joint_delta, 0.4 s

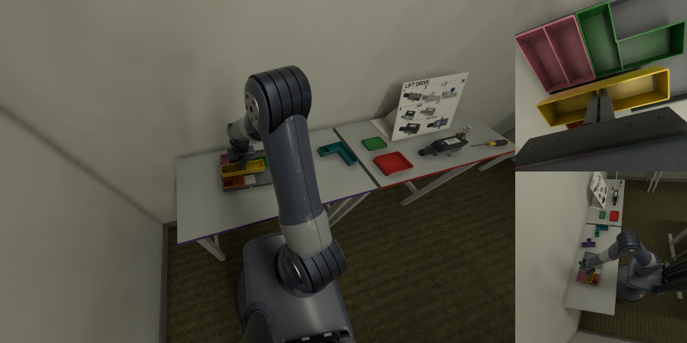R joints -19 44 89 0 47 16, 493 149 63, 0 0 -100, 6 -100 0, 2. Torso joints 547. Base. Camera 13 145 712, 57 -8 -82, -13 -99 0

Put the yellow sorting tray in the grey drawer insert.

R500523503500474500498 B500500500
